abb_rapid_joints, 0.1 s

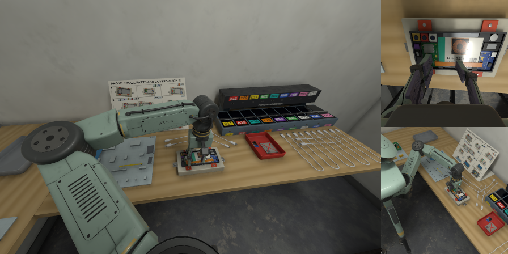R joints -48 106 81 123 -107 -93 -76, 600 -87 57, 0 8 -100, 0 -100 -8, 50. Torso joints 596. Base. Camera 241 -12 518, 78 -11 -62, -14 -99 0
MoveAbsJ [-48.4,105.9,80.7,123.4,-107.3,-93.3,-76.0], vmax, fine, tool0;
g_MoveTo 49.9;
Set_torso [596.0];
Set_base [0.0,0.0,0.0];

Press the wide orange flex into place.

MoveAbsJ [-49.5,106.8,79.2,123.1,-107.9,-94.7,-75.1], vmax, fine, tool0;
g_MoveTo 49.7;
Set_base [0.1,0.0,0.0];
